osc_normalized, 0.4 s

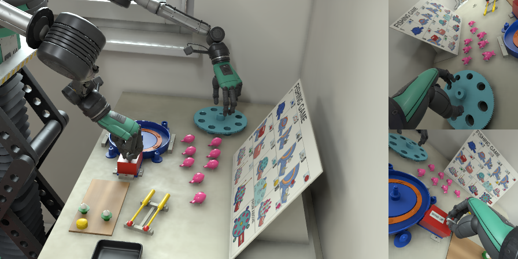R 313 0 843, 6 1 -100, 100 6 6, 0, tips 13 40 123, 27 52 125, 5 52 124, -10 43 56, -22 42 51. L 532 334 842, 1 0 -100, -54 84 0, 63, tips 15 -8 124, 24 -86 125, 7 -86 125, -10 -40 66, -21 -39 59. Base. Camera 597 -1025 1549, -9 86 -51, 99 14 5

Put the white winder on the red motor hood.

[0.015, 0.008, 0.105, 0.009, -0.018, -0.005, 1.00, 0.000, 0.000, 0.000, 0.000, 0.000, 0.000, 0.000, 0.000, 0.000, 0.000, 0.000, 0.000, 0.000, 0.000, 0.000, 0.000, 0.000, 0.000, 0.000, 0.000, 0.000, -0.32, 0.000, 0.000, 0.000, 0.000, 0.000, 0.000, 0.000, 0.000, 0.000, 0.000, 0.000, 0.000, 0.000, 0.000, 0.000, 0.000, 0.000, 0.000]
